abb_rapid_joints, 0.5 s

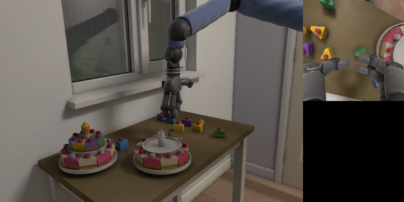R joints 117 38 -124 109 -64 16 80, 746 -211 108, 1 6 -100, 20 98 6, 19, tips 0 -22 159, 15 20 160, -15 20 160. Torso joints 592. Base. Camera 595 790 441, 23 -94 -25, -97 -23 -4
MoveAbsJ [117.3,37.6,-123.9,108.7,-64.4,15.5,79.8], vmax, fine, tool0;
g_MoveTo 18.9;
Set_thumb [0.0,-21.7,158.7];
Set_index [15.2,19.6,159.8];
Set_middle [-15.2,19.8,160.2];
Set_torso [592.1];
Set_base [0.0,0.0,0.0];

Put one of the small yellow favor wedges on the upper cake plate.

MoveAbsJ [115.7,44.8,-126.2,107.5,-66.7,12.8,56.4], vmax, fine, tool0;
g_MoveTo 19.4;
Set_thumb [0.0,-22.0,158.9];
Set_index [15.2,19.9,159.9];
